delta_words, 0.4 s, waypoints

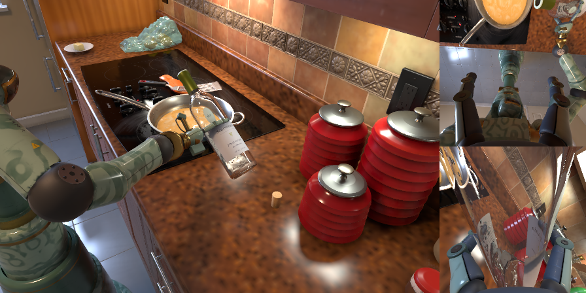R 2 424 654, 78 7 63, 39 -83 -39, 65, tips 0 -39 95, 0 37 97. L -235 120 751, 0 100 0, 51 0 -86, 83, tips 0 50 96, 0 -49 97. Camera 586, 1 59 81, 100 -1 0

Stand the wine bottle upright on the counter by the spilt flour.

R left 11 up 10 near 47 tipaway 18 ccw 5 tipleft 17 close 15t500546483i500443468 L right 0 tipaway 0
